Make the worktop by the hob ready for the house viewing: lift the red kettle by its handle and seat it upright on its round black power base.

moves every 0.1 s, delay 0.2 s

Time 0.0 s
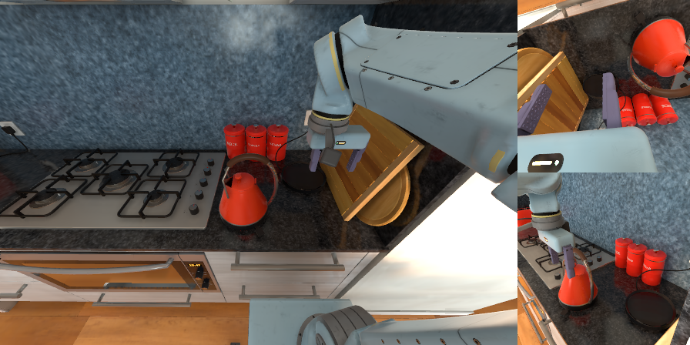C540 R527563329500600500400500502072e545521249

hold
R496501502501496499500
R491502505503489497500
R484504509504481494500
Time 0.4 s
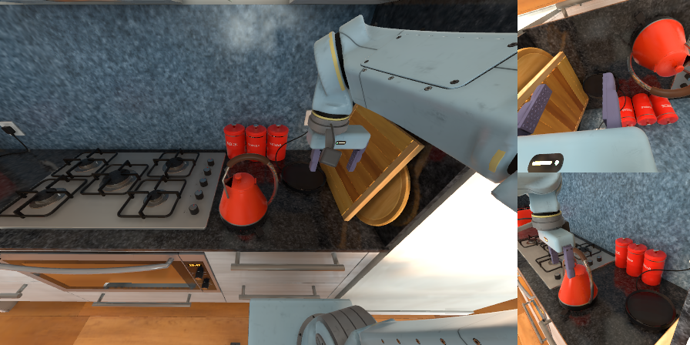C540 R527563329500600500400500502072e545521249

R478505513506474492500
R474505515507470492500
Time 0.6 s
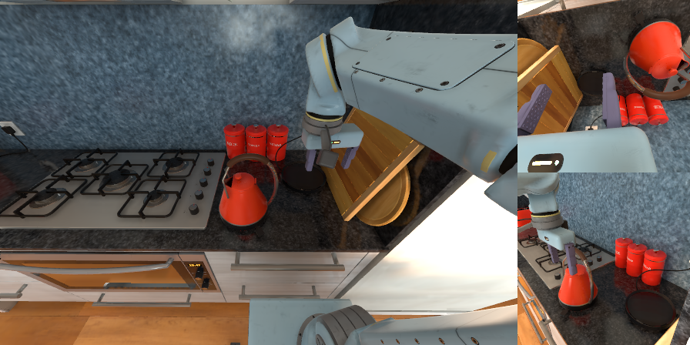C540 R524564331503600503401503490072e545521250

R473505515508468491500
R473506515508469491500
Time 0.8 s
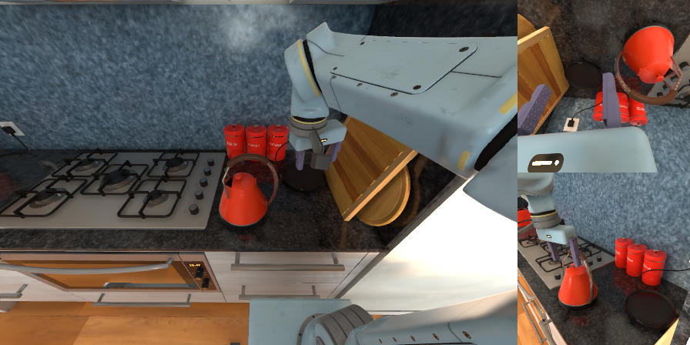C540 R519565334508599509405510469072e544521252

R472506516508469491500
R472506516508469492500
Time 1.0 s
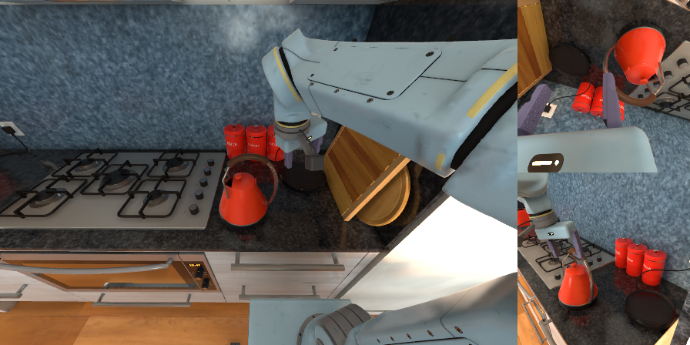C540 R513566337512598517417519448072e543521254

R473505515508469492500
R473505515508469491500
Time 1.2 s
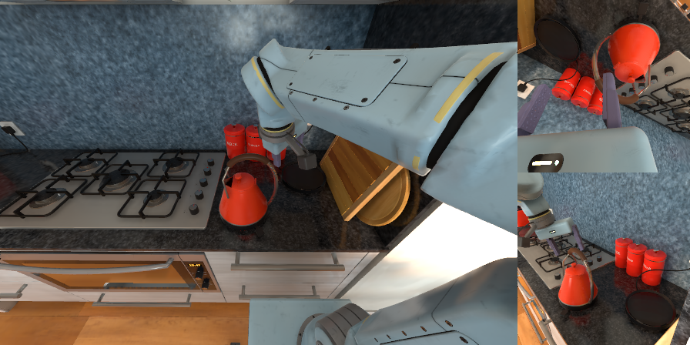C540 R507567341513596525433528431072e543520257

R472505515508469491500
R471505515508469492500
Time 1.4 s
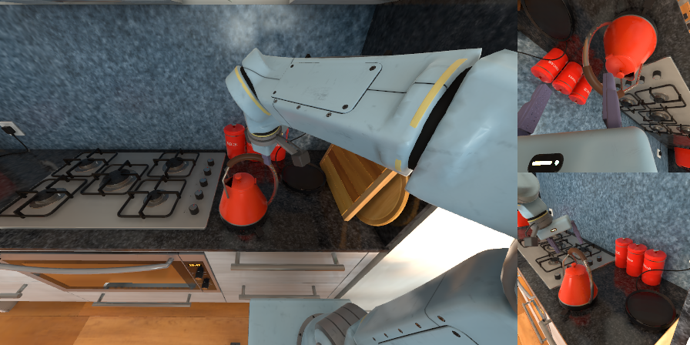C540 R501569344512593534453536419072e542520259

R471505515507469492500
R475504513506474492500
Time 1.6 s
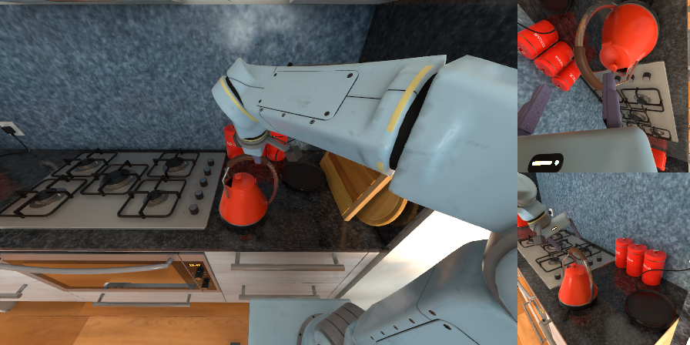C540 R494570347510590542477543413072e541520261

R481503510505480494500
R489502506504488497500
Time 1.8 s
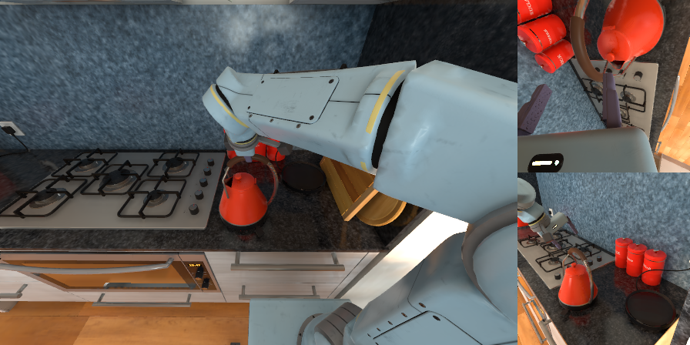C540 R488571351505588548500548412072e539520263

R496501502502495500500
hold
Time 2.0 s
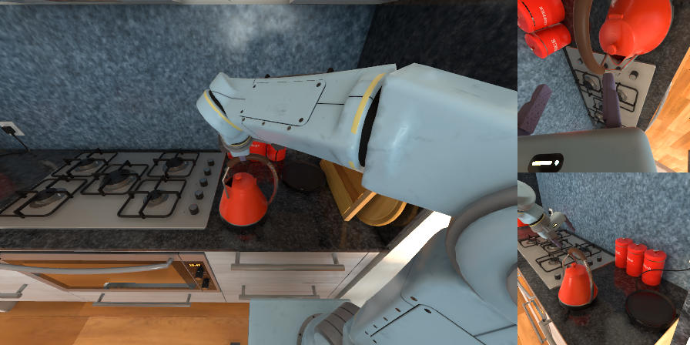C540 R485571352502586551511550414072e538520265

hold
R501501501500501500478
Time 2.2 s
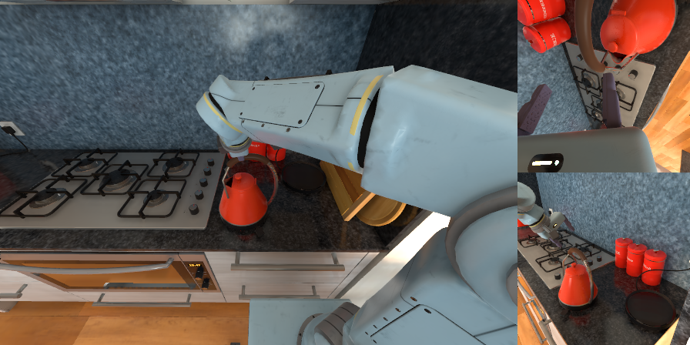C540 R484572353500585552516552416072e538520265

R500506505
R498512509
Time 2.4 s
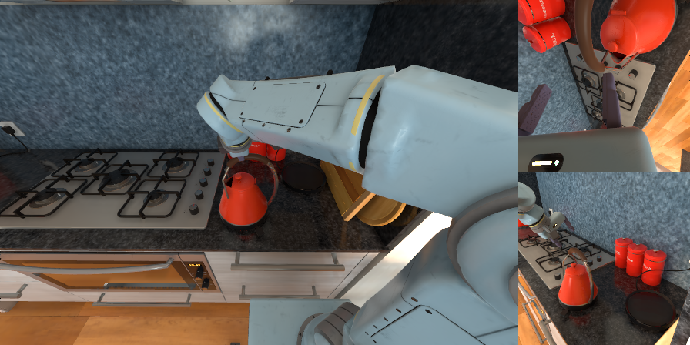C540 R484572353500585552515552416072e538520265

R497520515
R496525518
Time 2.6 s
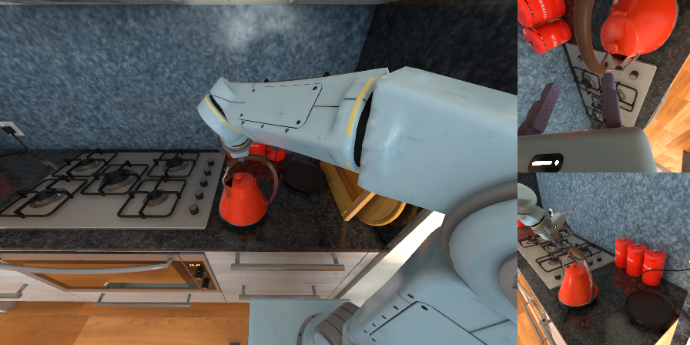C540 R484574354500585553515552416053e538520266

R496528520
R497527520
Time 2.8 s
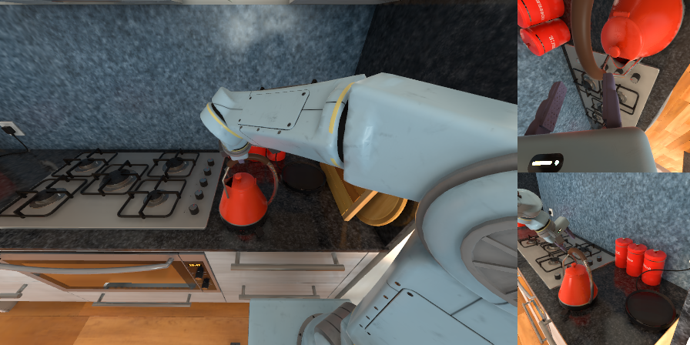C540 R483578358501585552515552416050e536521269

R498521517
R499514513500500500500
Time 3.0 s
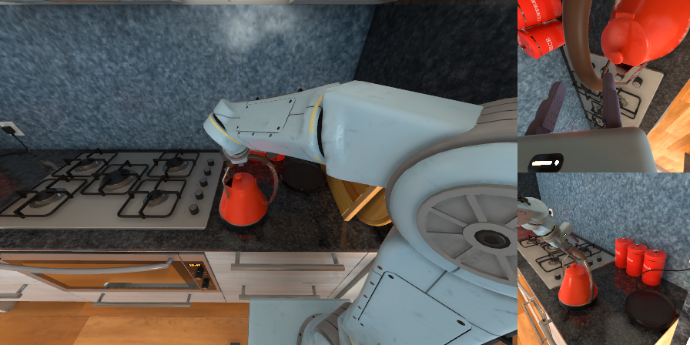C540 R482585362501585552515552416050e534521273

R500507507
hold
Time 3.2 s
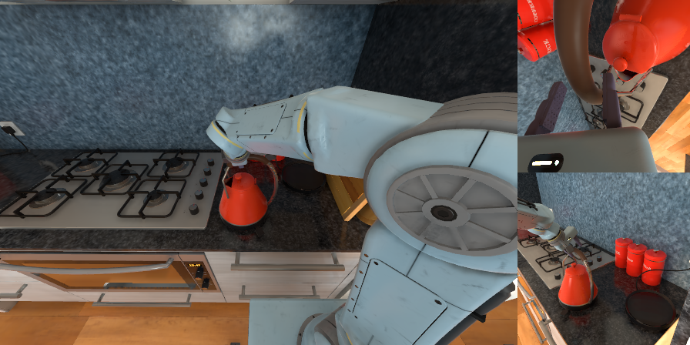C540 R482589365501585552515552416050e532522277

hold
R500500500
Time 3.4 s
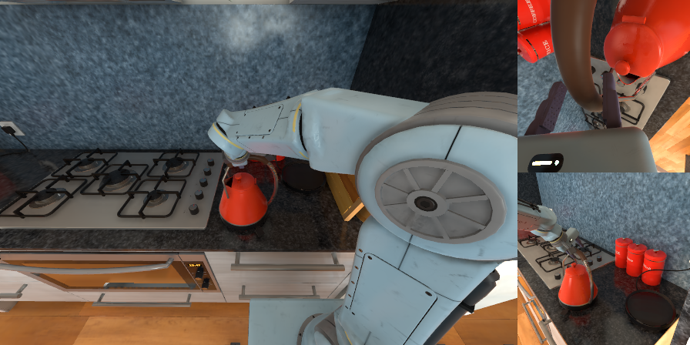C540 R482590367501585552515551416050e531522279

R500500500500500500460
R500500501500500500460
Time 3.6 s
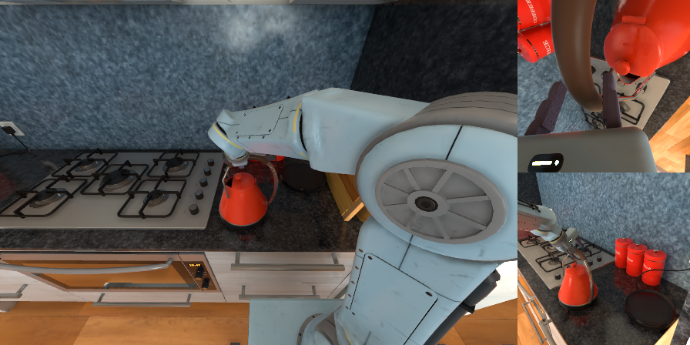C540 R482590367501585552515552416050e531522279

R500500502500500500460
R500500502500500500460
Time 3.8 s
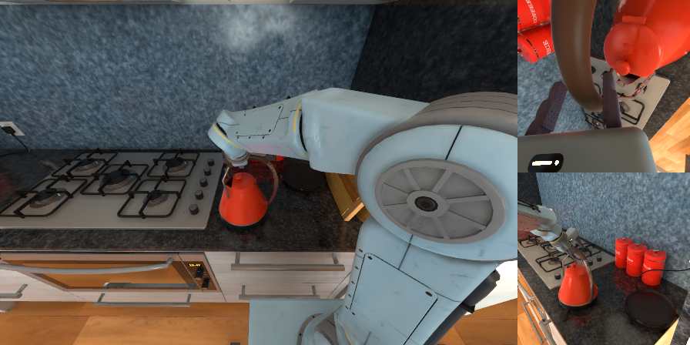C540 R482590367501585552515552416046e531522279

R500499500
R500499499
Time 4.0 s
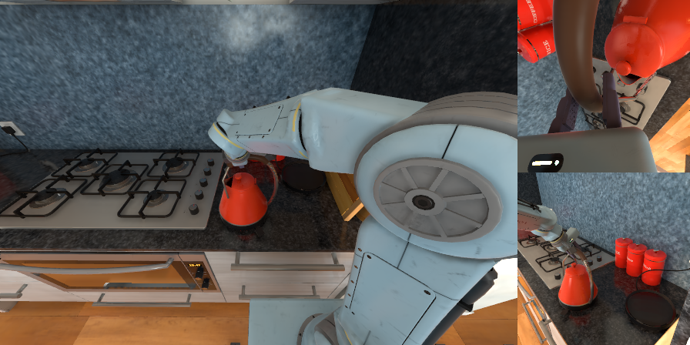C540 R482590367501585552515552416028e531522280

R500497499
R500493499
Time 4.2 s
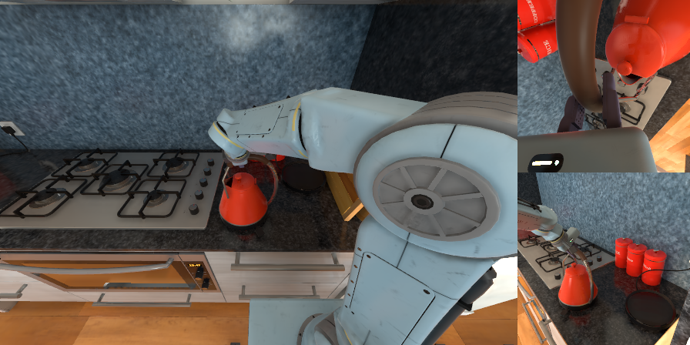C540 R482590367501585552515552416020e531522280

R500488499
R504480502
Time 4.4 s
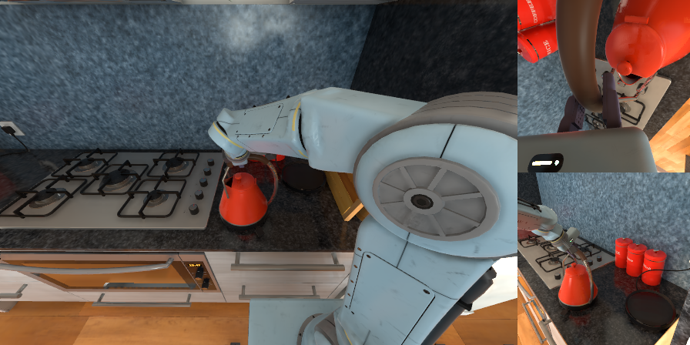C540 R482590367501585552515551415020e531522280

R508476504501501500500
R514471507501503500500
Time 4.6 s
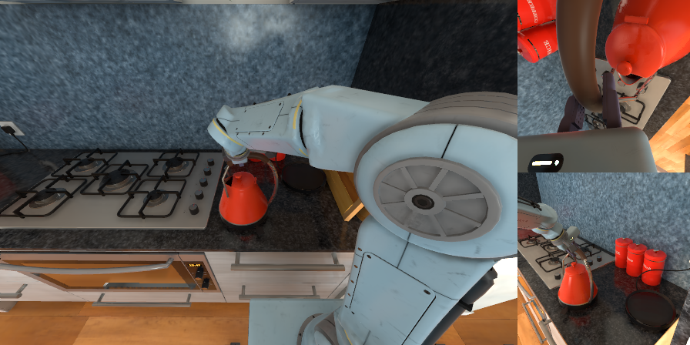C540 R482588367501586551515551415020e531522279

R517474510501503500500
R522480514501503501500
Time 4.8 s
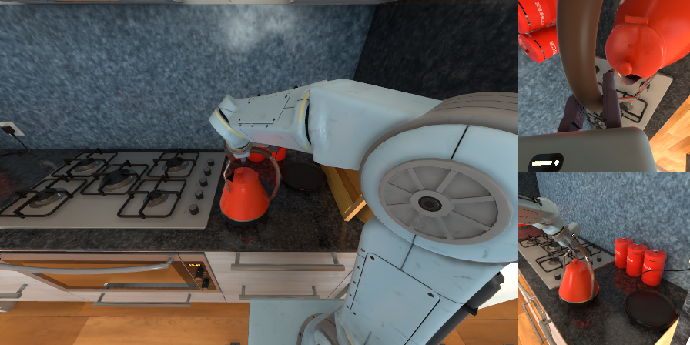C540 R484583369502586551514551415020e532522279

R527488517501504501500
R532492521501506500500
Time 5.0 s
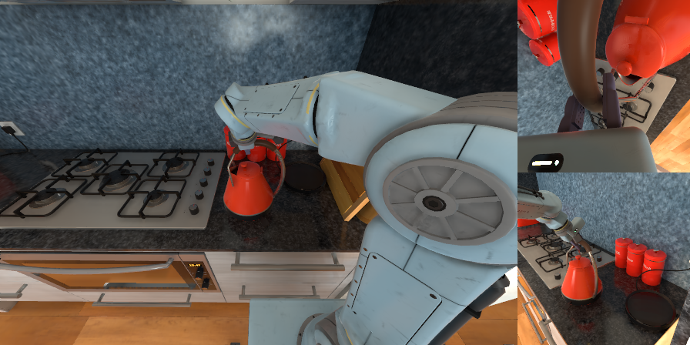C540 R488578372503586552512551415020e533522278

R536495523501506499500
R540496527500506500500
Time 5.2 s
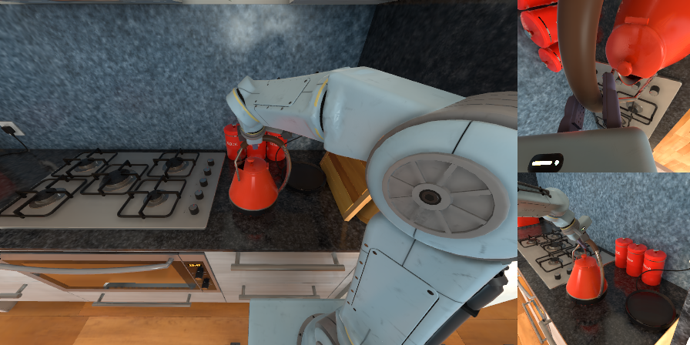C540 R495577376504585552509551415020e534522279

R544495529500507500500
R545496530501508500500
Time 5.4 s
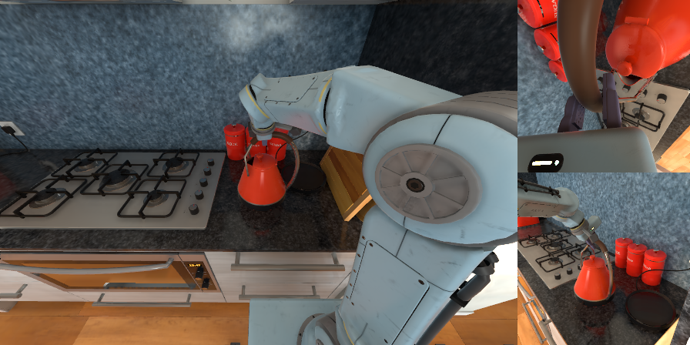C540 R501577380507585552506551414020e534522281

R545496530501508499500
R546496530500507500500
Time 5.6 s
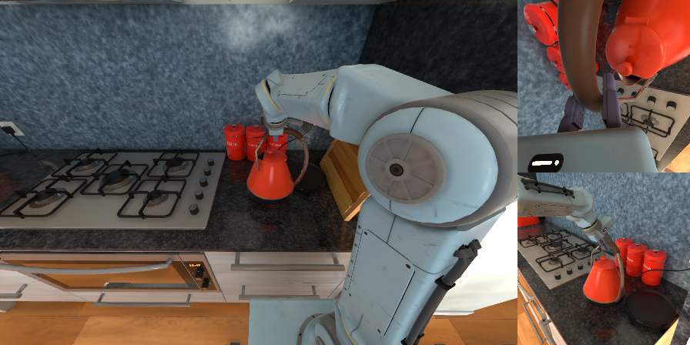C540 R513577389509586551500551414020e535523285

R545496529500507500500
R541496526501507500500
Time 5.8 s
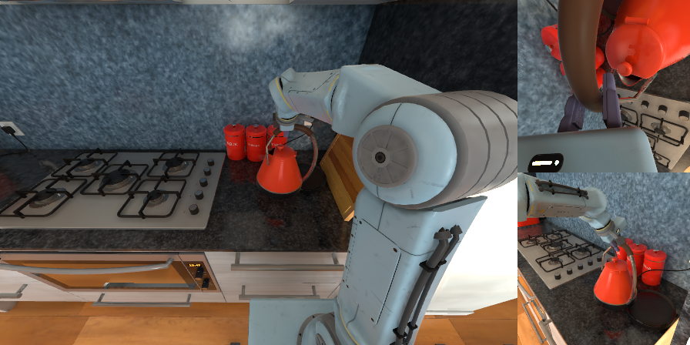C540 R523577396513585550495551414020e536524289

R537497524501506500500
R532499520501505500500
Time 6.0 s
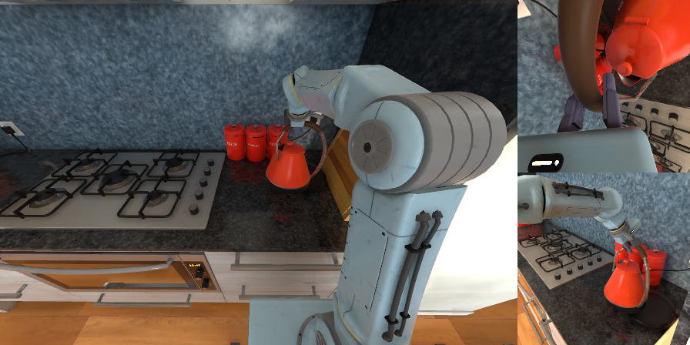C540 R531577401514586549492551414020e537526295

R527500517500505499500
R522501514500504500500
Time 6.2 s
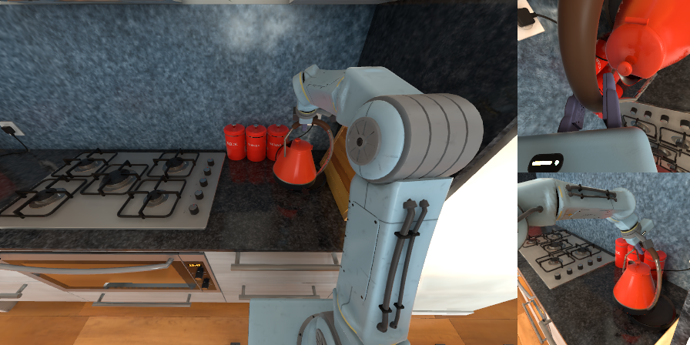C540 R541578408517585549487551415020e538527300

R519501512501503500500
R514500508501502500500
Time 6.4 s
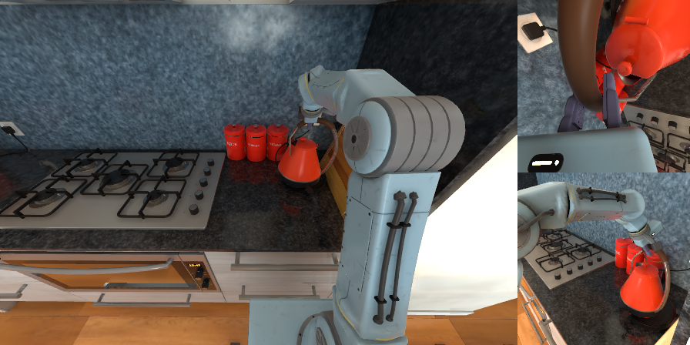C540 R546578411519585548485551416020e540529304

R509499504500502500500
R504498502500501500500
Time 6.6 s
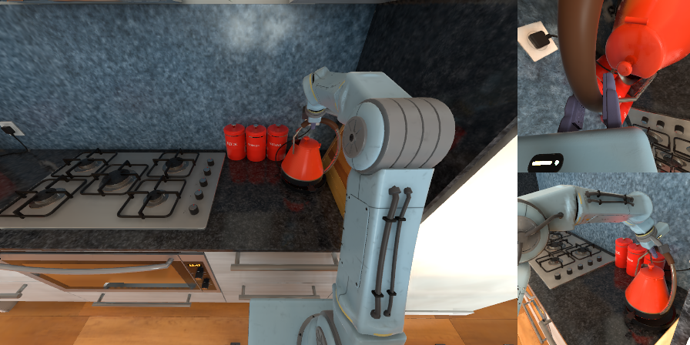C540 R551580415520585548482552416020e541531307

hold
hold
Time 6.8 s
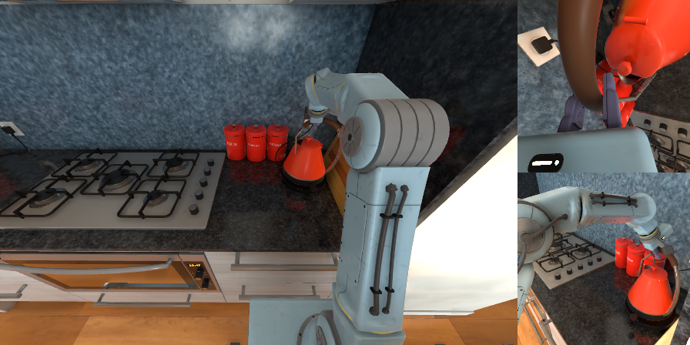C540 R553581416521585548481551416020e541531309

hold
hold
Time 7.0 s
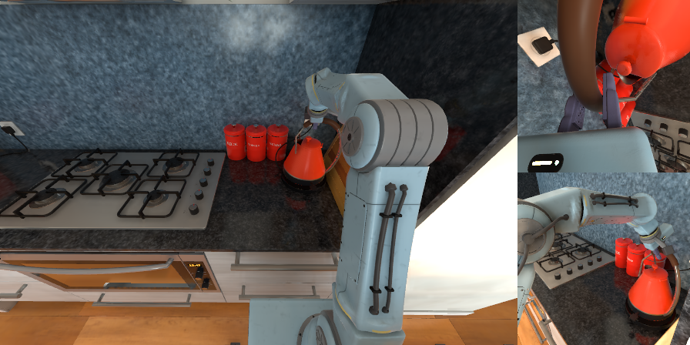C540 R553581416521585548481552417020e542532309

hold
hold
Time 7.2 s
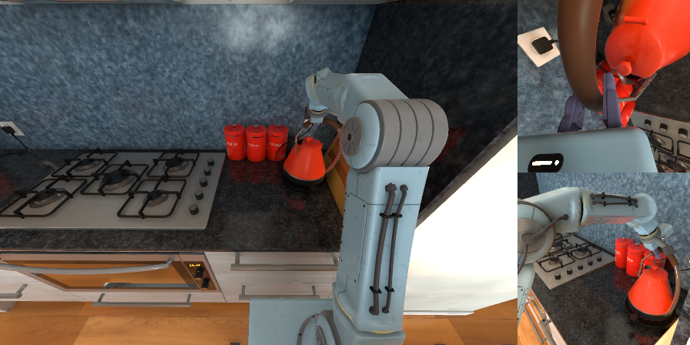C540 R553581416521585548481551416020e541532309

R499495497
hold
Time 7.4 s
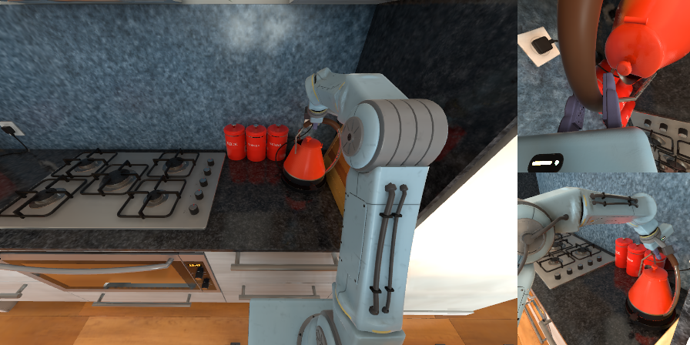C540 R553581416521585548481551416020e542532309

hold
hold
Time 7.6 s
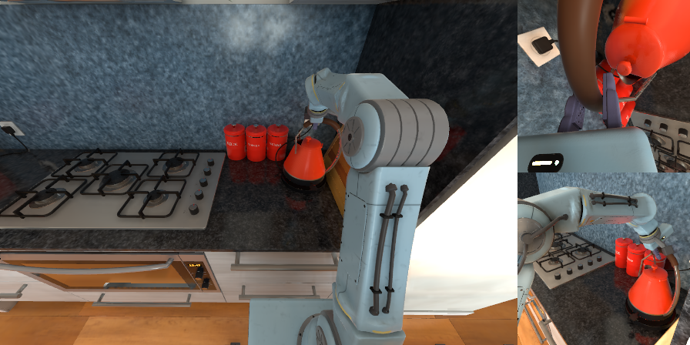C540 R553581416521585548481551416020e541532309

hold
R501499499
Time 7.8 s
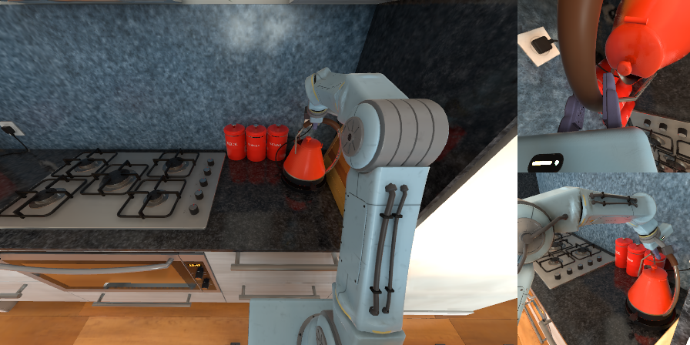C540 R553581416521585548481551416020e541532309

R502503499
R501506499
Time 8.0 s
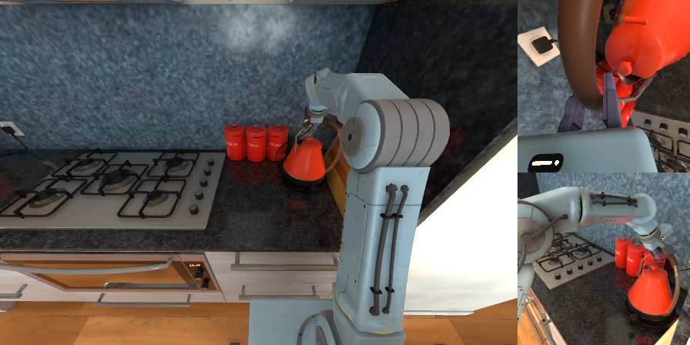C540 R553581416521585548481552417020e541531309

R500506498
R499504498
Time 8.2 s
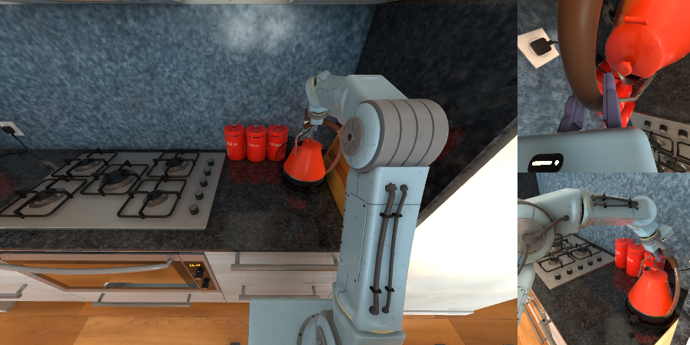C540 R553583416521585548481552417020e542532309

R500502498
R500500498
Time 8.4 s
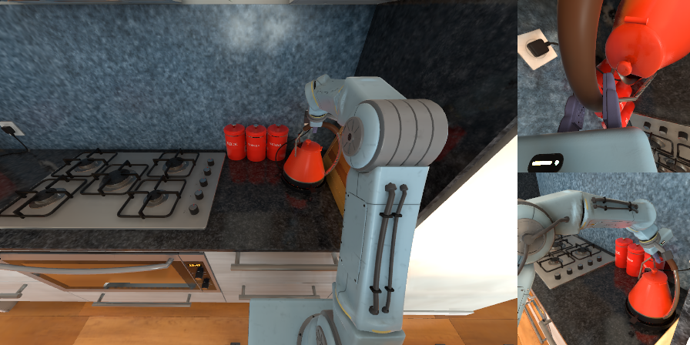C540 R553585416521585548481552417020e542532309

R500501498
hold
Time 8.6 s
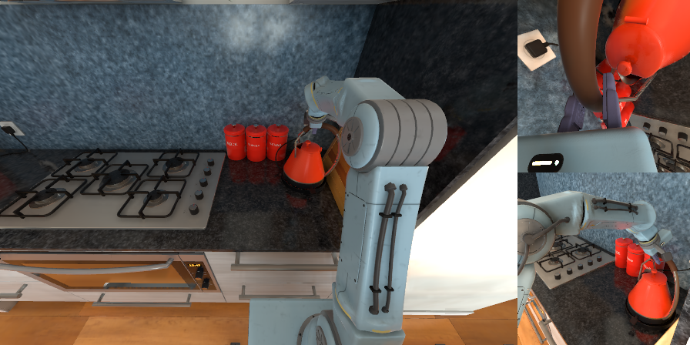C540 R553586416521585548481552417020e542532310

hold
R501501499
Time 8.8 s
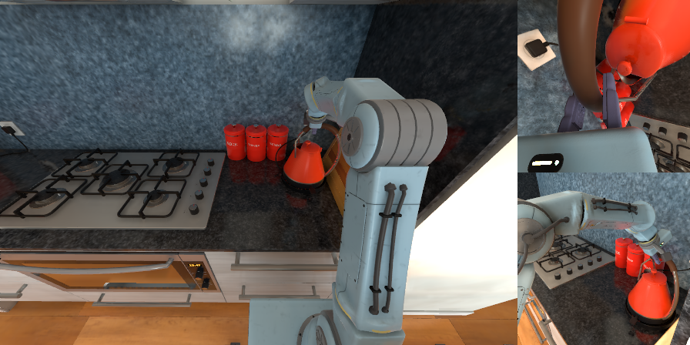C540 R553586416521585548481552417020e542532310

hold
R501505500500500500540
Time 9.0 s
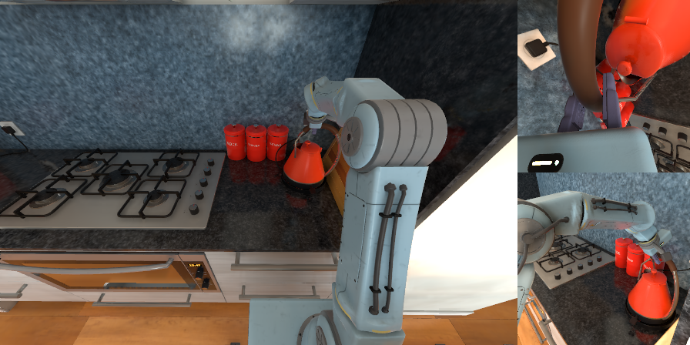C540 R553586416521585548481552417020e542532310

R501504500500500500540
R501503499499500501540
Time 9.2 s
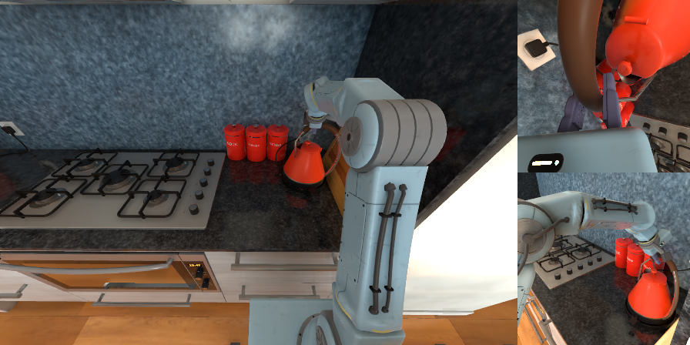C540 R553586416521585548481552417020e542532310

R500501499500500501540
R499500498500500500500
